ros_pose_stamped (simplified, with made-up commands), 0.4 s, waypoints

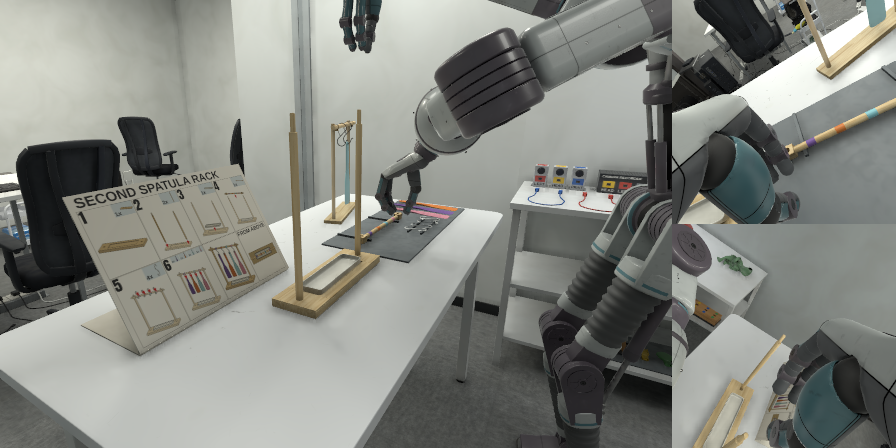R 633 129 547, -1 0 -100, 25 97 0, 29, tips 21 33 153, 33 83 154, 9 83 154. L 545 13 127, -3 1 -100, -99 13 3, 20, tips 21 -38 152, 30 -78 154, 6 -79 154. Base. Camera 420 1089 420, 27 -91 -30, -96 -28 -1
right_pose: {position: {x: 0.6333, y: 0.1292, z: 0.5468}, orientation: {x: -0.127, y: -0.992, z: -0.001, w: 0.003}}
right_gripper: {position: 0.0293}
right_thumb: {thumb_x: 0.0210, thumb_y: 0.0335, thumb_z: 0.1529}
right_index: {index_x: 0.0334, index_y: 0.0831, index_z: 0.1544}
right_middle: {middle_x: 0.0091, middle_y: 0.0832, middle_z: 0.1544}
left_pose: {position: {x: 0.5446, y: 0.0134, z: 0.1271}, orientation: {x: 0.658, y: -0.753, z: -0.011, w: 0.009}}
left_gripper: {position: 0.0202}
left_thumb: {thumb_x: 0.0215, thumb_y: -0.0381, thumb_z: 0.1524}
left_index: {index_x: 0.0296, index_y: -0.0783, index_z: 0.1542}
left_middle: {middle_x: 0.0060, middle_y: -0.0791, middle_z: 0.1540}
base: {forward: 0.0000, left: 0.0000, turn_left: 0.000}

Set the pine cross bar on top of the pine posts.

right_pose: {position: {x: 0.6334, y: 0.1292, z: 0.5460}, orientation: {x: -0.127, y: -0.992, z: -0.002, w: 0.004}}
right_gripper: {position: 0.0295}
right_thumb: {thumb_x: 0.0211, thumb_y: 0.0336, thumb_z: 0.1527}
right_index: {index_x: 0.0335, index_y: 0.0830, index_z: 0.1545}
right_middle: {middle_x: 0.0087, middle_y: 0.0836, middle_z: 0.1546}
left_pose: {position: {x: 0.6084, y: -0.1109, z: 0.0993}, orientation: {x: 0.619, y: -0.785, z: -0.004, w: 0.003}}
left_gripper: {position: 0.0239}
left_thumb: {thumb_x: 0.0213, thumb_y: -0.0354, thumb_z: 0.1538}
left_index: {index_x: 0.0296, index_y: -0.0805, index_z: 0.1544}
left_middle: {middle_x: 0.0053, middle_y: -0.0802, middle_z: 0.1541}
base: {forward: 0.0000, left: -0.0002, turn_left: 0.000}
